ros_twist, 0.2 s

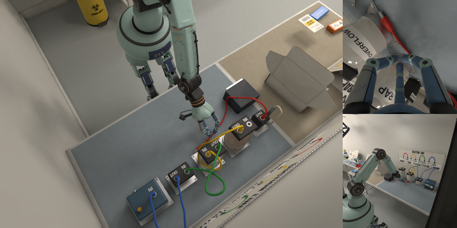R 597 -91 50, 69 1 -72, -36 87 -34, 12, tips 0 -14 146, 12 7 146, -12 7 147. Base. Camera 785 -415 991, -35 22 -91, 57 82 -2

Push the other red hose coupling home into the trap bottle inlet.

twist: {linear: {x: 0.049, y: -0.002, z: -0.079}, angular: {x: -0.02, y: -0.01, z: -0.02}}
gripper: {position: 0.012}
thumb: {thumb_x: 0.000, thumb_y: 0.000, thumb_z: 0.000}
index: {index_x: 0.000, index_y: 0.000, index_z: 0.000}
middle: {middle_x: 0.000, middle_y: 0.000, middle_z: 0.000}
cmd_vel: {linear: {x: 0.000, y: 0.000}, angular: {z: 0.00}}
